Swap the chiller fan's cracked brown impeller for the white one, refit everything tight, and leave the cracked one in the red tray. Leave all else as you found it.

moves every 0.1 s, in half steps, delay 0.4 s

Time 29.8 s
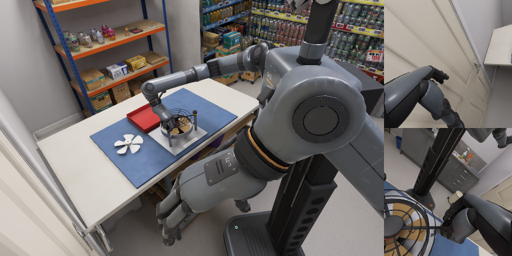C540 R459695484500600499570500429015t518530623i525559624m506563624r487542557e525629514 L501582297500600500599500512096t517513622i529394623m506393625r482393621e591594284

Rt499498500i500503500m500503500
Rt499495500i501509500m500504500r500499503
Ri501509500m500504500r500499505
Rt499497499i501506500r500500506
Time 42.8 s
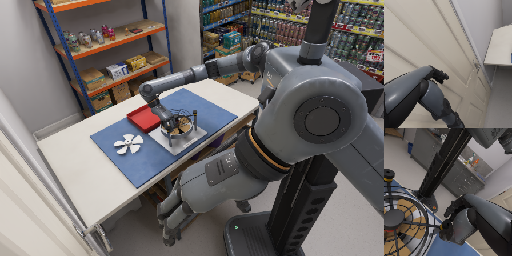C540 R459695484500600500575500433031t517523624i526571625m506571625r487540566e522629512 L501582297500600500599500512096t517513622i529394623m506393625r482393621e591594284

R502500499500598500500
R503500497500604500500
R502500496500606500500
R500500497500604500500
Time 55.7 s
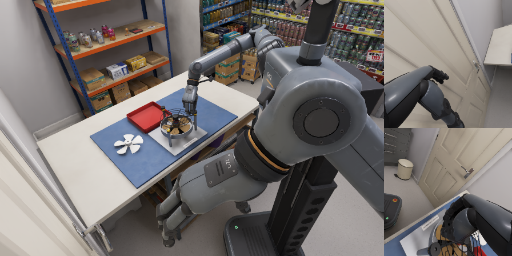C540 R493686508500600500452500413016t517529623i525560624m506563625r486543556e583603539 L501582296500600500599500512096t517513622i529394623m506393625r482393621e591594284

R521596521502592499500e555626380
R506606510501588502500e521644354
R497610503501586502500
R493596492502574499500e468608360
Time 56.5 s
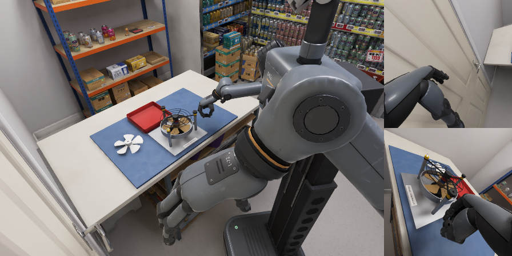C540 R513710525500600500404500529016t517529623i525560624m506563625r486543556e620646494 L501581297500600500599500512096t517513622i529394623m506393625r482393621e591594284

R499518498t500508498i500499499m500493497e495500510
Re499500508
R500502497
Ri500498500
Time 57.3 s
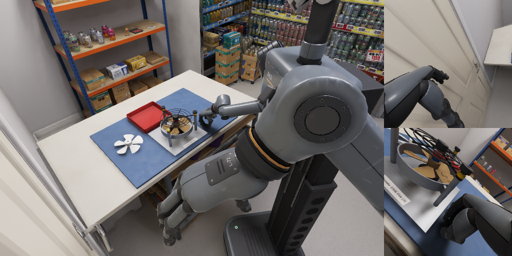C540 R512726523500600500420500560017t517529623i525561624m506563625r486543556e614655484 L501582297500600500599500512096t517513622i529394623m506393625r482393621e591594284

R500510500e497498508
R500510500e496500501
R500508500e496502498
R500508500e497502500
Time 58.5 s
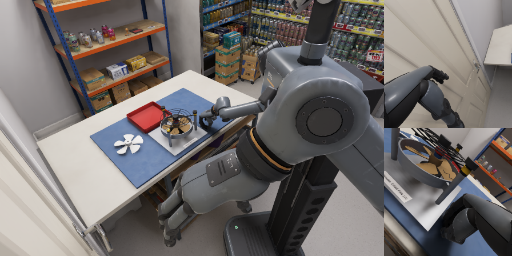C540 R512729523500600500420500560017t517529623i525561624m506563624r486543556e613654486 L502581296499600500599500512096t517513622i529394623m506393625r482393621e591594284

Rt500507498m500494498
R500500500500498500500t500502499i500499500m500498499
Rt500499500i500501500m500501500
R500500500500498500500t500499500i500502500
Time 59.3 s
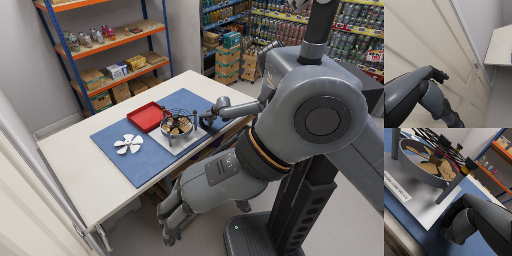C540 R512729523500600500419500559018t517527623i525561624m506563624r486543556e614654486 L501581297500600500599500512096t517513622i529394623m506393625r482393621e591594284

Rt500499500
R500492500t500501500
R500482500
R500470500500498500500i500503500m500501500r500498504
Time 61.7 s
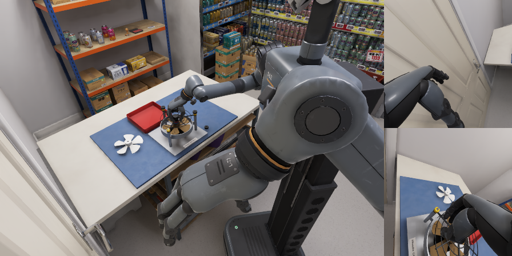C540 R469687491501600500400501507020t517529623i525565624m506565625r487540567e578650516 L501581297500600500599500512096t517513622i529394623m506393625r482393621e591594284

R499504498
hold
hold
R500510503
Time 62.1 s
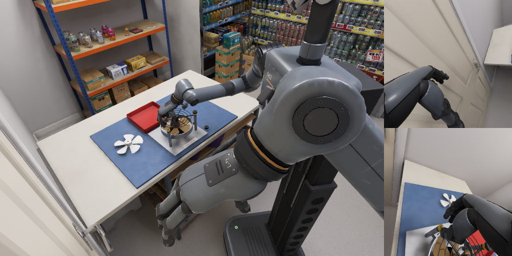C540 R459689483501600500400501498021t517528623i525566624m506565625r487540567e567652515 L501582297500600500599500512096t517513622i529394623m506393625r482393621e591594284

R498522504
R500534506
R500536503t500502500i500498500m500496499
R501530502t500504500i500496500m500494499
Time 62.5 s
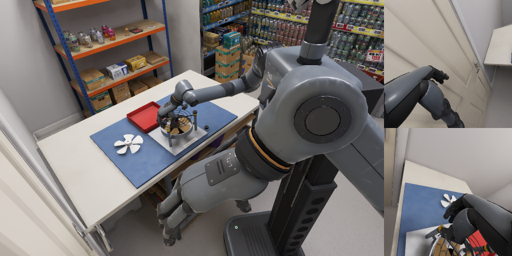C540 R459689483500600500400500497021t517528623i525566624m506565625r487540567e567652514 L501581297500600500599500512096t517513622i529394623m506393625r482393621e591594284

R500518500m500495500
Rt500504500i500496500m500496500
R500502500t500499500i500496500m500501500
Rt500498500i500496500m500501500
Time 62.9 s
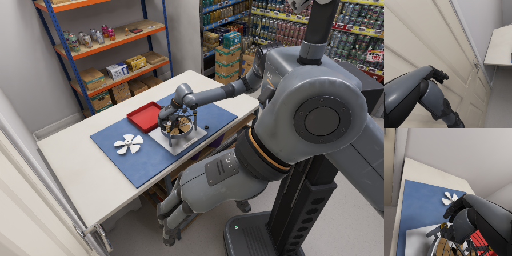C540 R459696484501600500400501497020t517528623i525566624m506564625r487540567e568653513 L501582297500600500599500512096t517513622i529394623m506393625r482393621e591594284

Ri500496500
Rt500503500i500500499m500498500
Rt500507499i500499499m500497499r500500497
Rt500507498m500496498
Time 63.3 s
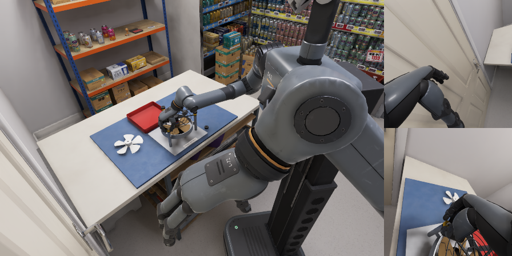C540 R459698484500600500400500497013t517531623i525561624m506560625r487540567e568653513 L501581297500600500599500512096t517513622i529394623m506393625r482393621e591594284

R500498500t500503499i500500501m500498499r500500497
R500488500t500503499i500499500m500497499r500500497
R500476500i500498499r500500497
R501468502t500504499i500498499
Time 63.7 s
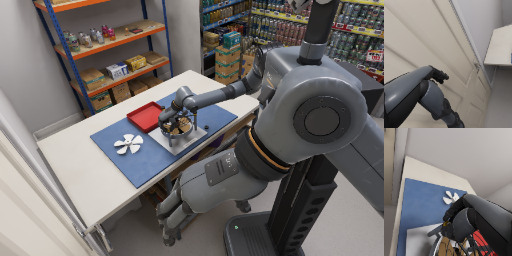C540 R459698484500600500400500497011t517532623i525559624m506560625r487540566e568653513 L501582297500600500599500512096t517513622i529394623m506393625r482393621e591594284

R504464505500502500500r500501498
R522466516500508500500
R542472530500516500500m500496499r500501498
R566484548500520500500t500505499r500501498
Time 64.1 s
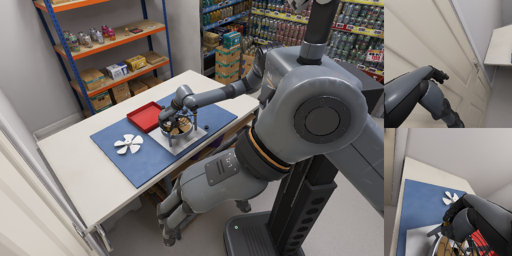C540 R459696484500600500400500497010t517532623i525558624m506560625r487540562e568653513 L501582297500600500599500512096t517513622i529394623m506393625r482393621e591594284

R585494564500522500500
R594498572499522498500t500506499i500498500m500496498r500501499
R596500573499522498500r500501499
R597502574502524499500t500507498i500497499m500495498r500501499e610462489
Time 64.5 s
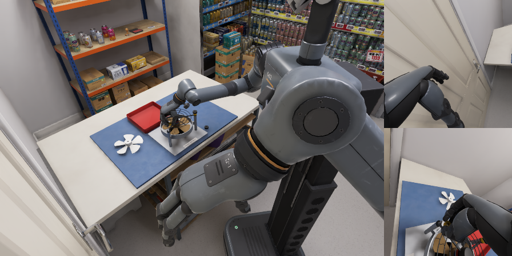C540 R463689487500600500400500504010t517532623i525558624m506560625r487541560e573652515 L501582297500600500599500512096t517513622i529394623m506393625r482393621e591594284

R594502571502524499500r500500499
R592506571500528500500
R590520570500532500500
R574552557500530500500
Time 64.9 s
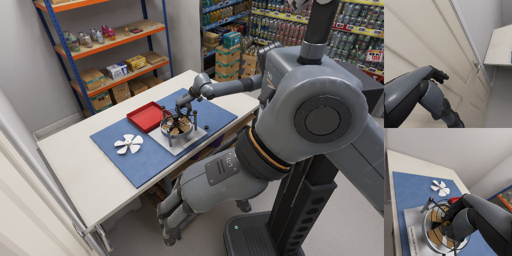C540 R484688502500600499402500520010t517533623i524558624m506560625r487542558e595647515 L501581297500600500599500512096t517513622i529394623m506393625r482393621e591594284

R550584542500526500500
R525598523500522497500
R507594508502516499500
R498578501500514500500
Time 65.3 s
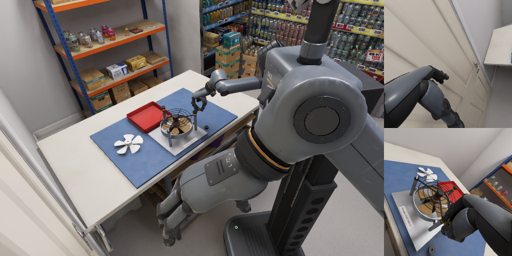C540 R505690517500600500409500540009t517533623i524557624m506560625r486543557e617640507 L501582297500600500599500512096t517513622i529394623m506393625r482393621e591594284

R497560500500512500500
R499540498500508500500
R500522500
R500508500501502502500
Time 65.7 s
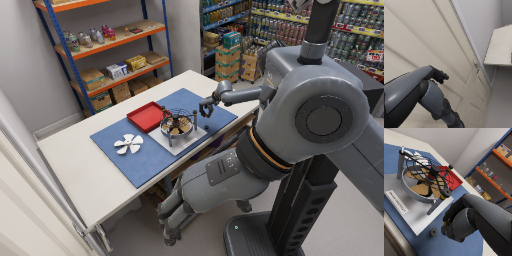C540 R513709523500600500416500555009t517533623i524557624m506560625r486543557e620645495 L501581297500600500599500512096t517513622i529394623m506393625r482393621e591594284

R500502500
hold
hold
R500508500
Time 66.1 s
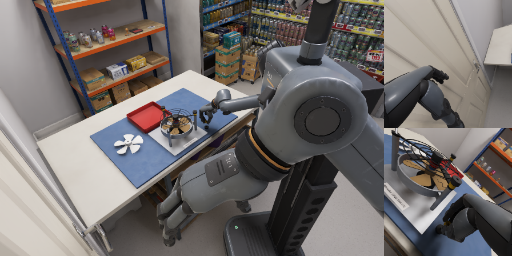C540 R512718523500600499420501560009t517533623i524557624m506560625r486543557e617650490 L501582297500600500599500512096t517513622i529394623m506393625r482393621e591594284

R501518502
R500522500
R500520500e495504504
R500518500e495502504
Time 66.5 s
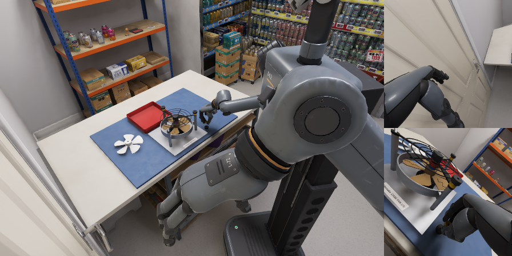C540 R512719523500600500420500560009t517533623i524557624m506560625r486543557e617651489 L501582297500600500599500512096t517513622i529394623m506393625r482393621e591594284

R498514501t500504499i500499500m500496498
R498512501t500501500m500498500
R500508500t500499500i500501500m500501500
R500504500t500499500
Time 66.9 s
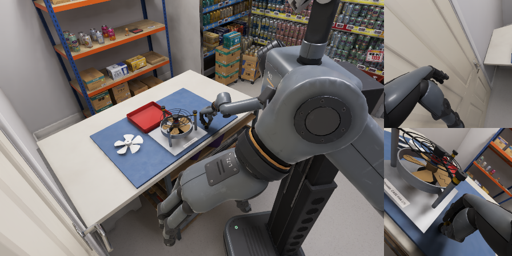C540 R513723523500600500420500560009t517533623i524557624m506560625r486543557e616652489 L501582297500600500599500512096t517513622i529394623m506393625r482393621e591594284

Rt500499500i500502500m500502500
Rt500498500i500503500m500503500
Rt500497500i500504500m500504500
Rt500498500m500502500
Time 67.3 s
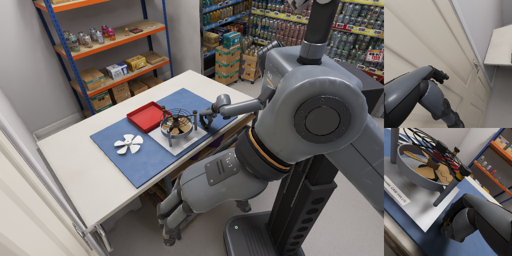C540 R512725523500600500420500560010t517532623i524557624m506560625r486543557e615652489 L501581297500600500599500512096t517513622i529394623m506393625r482393621e591594284

Ri500504501m500502500r500499504
R500498500i500503501r500498506
R502490499t500499500i500503500r500498507
R503480500500502500500i500502500r500499505
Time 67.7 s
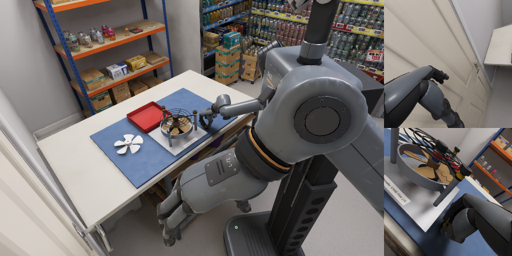C540 R512726523500600500420500560016t517530623i525560624m506564625r486543557e615652489 L501582297500600500599500512096t517513622i529394623m506393625r482393621e591594284

R501468502500508500500r500500504
R498458501500514500500
R499442498500526497500
R499424498500536497500e493514477
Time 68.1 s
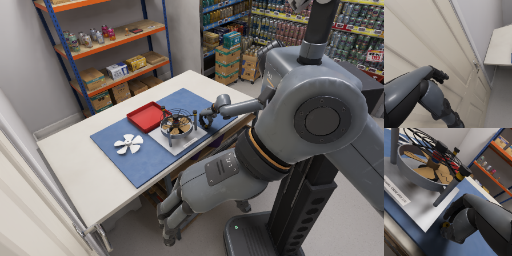C540 R512725523500600500420500560020t517529623i525564624m506566625r487540563e616652489 L501582297500600500599500512096t517513622i529394623m506393625r482393621e591594284

R498404501500546500500e486510496
R496394501500556500500t500496500i500504500m500503499e470518505
R490396501500564497500t500495500i500505500m500505499e441534509
R476404497500566497500e407548509
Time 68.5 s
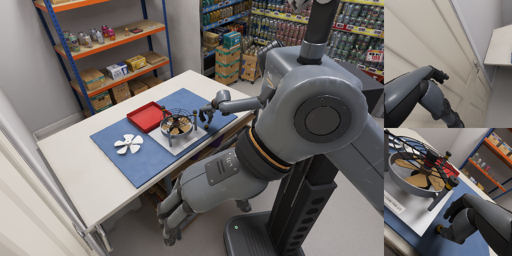C540 R513716523500600500427500569021t517528623i525565624m506566625r487540567e616653486 L501581297500600500599500512096t517513622i529394623m506393625r482393621e591594284

R448434492500560497500m500502500e375552506
R425466491502550499500
R425486491502540499500
R444496491500532497500
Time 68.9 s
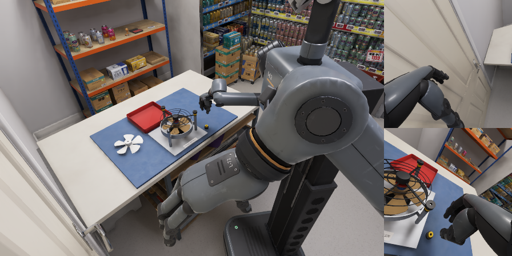C540 R512694523500600500461500592027t517525623i525568624m506568624r487541567e610657486 L502581297499600500599500512096t517513622i529394623m506393625r482393621e591594284

R465506493500524500500
R482512497500514500500
R494508500
hold
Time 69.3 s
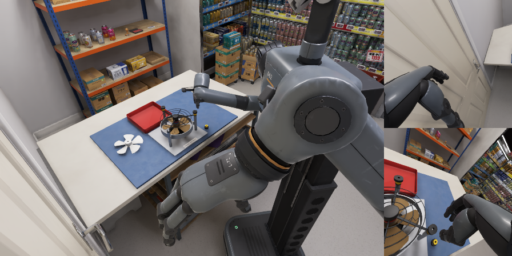C540 R498685521500600500498500600030t517523623i526570624m506570624r487541567e583666486 L501582297500600500599500512096t517513622i529394623m506393625r482393621e591594284

hold
R502502499
R508510493
R515518490
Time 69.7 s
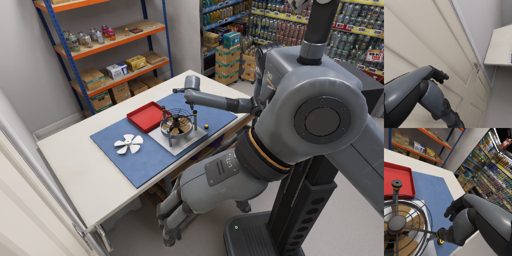C540 R493687520501600500510500599030t517523623i526570624m506570624r487541567e574667484 L501582297500600500599500512096t517513622i529394623m506393625r482393621e591594284

R513532491
R507542496t500503500i500498500m500498500
R500534500t500505500i500496500m500496500
R498522501i500496500m500496500e505500503
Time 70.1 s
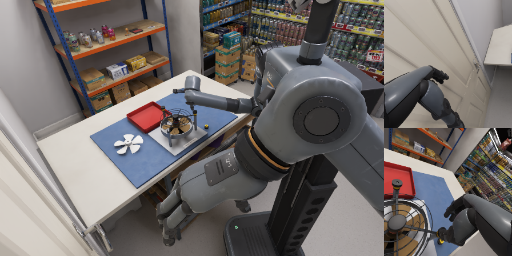C540 R494687520501600500510500599030t517523623i526570624m506570624r487541567e575668483 L501582297500600500599500512096t517513622i529394623m506393625r482393621e591594284

Rt500501500i500496500m500496500e504500505
Rt500498500i500496500m500496500
Ri500496500m500496500
Ri500495500m500496500
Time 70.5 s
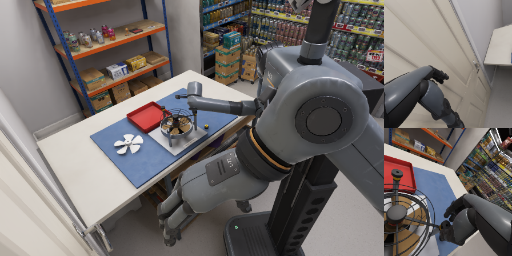C540 R496695518501600500510500600026t517526623i525568624m506568624r487541567e579668481 L502581297500600500599500512096t517513622i529394623m506393625r482393621e591594284

Ri500495500m500495500
Ri500495500m500501500
Ri500497500m500501500
Rt501506499i500498499m500497499
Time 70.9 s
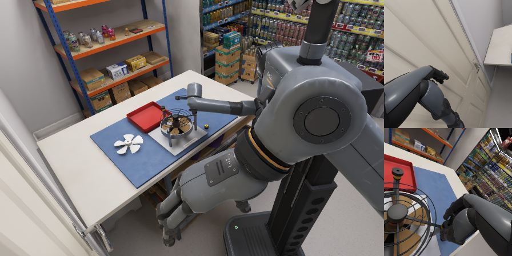C540 R496696518501600500510500599022t517525623i525563625m506563624r487541567e580668482 L501582297500600500599500512096t517513622i529394623m506393625r482393621e591594284

Rt501510498i500496498m500494498r500500497
Rt500506499i500498499m500496499
Rt500506499i500497499r500500497
Rt500508499i500496499m500496499r500500497
Rm500495498r500500497
R499500498500496500500t501510497i500494498m500494497r500500497
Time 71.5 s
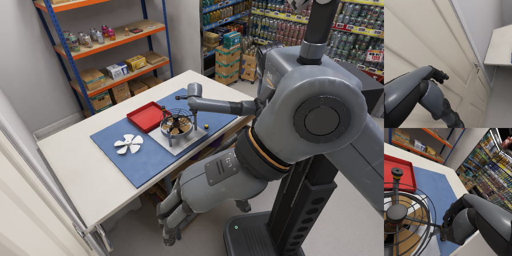C540 R496696519501600500510500599018t517526623i525559625m506562625r487541566e580668482 L501581297500600500599500512096t517513622i529394623m506393625r482393621e591594284

R499500498500476500500t501517495i499491497m500491496r500500497
R499498496500450500500t502520494i499489496m500489495
R499498496498420501500t502521494i499488496m500488495r500501498e578468556
R500498497498400501500t502522494m500487495r500501498
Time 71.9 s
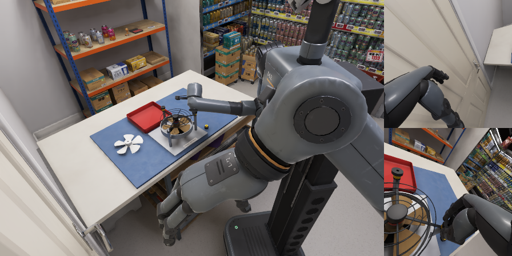C540 R496696518501600500510500599017t517527624i525560625m506562625r487541562e580668482 L501581297500600500599500512096t517513622i529394623m506393625r482393621e591594284

R502498496498392501500t502525492i499487495m500486494
R502500496498390501500t503528490i499486494m500485493r500501499e576424587
R502500496498390501500t503529489i499485494m500484493
R503500497498392501500m500484492r500501499e534392606
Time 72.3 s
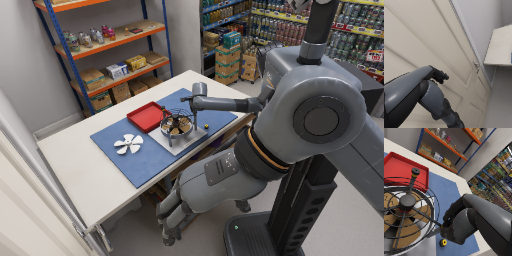C540 R495696518501600500474500597015t517528623i525559624m506561624r487541559e589664488 L501582297500600500599500512096t517513622i529394623m506393625r482393621e591594284

R503500497497396503500
R504502499497402503500
R504502499497408500500
R506502500499414498500e431382576
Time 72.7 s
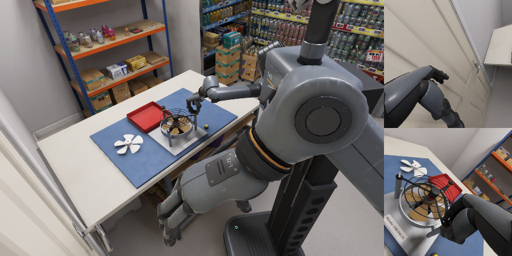C540 R495695518502600500412501547015t517528623i525558624m506561625r487542557e605649507 L502582297500600500599500512096t517513622i529394623m506393625r482393621e591594284

R504502502499418498500
R501502502498416501500
R501500502498410501500
R501500502497402500500
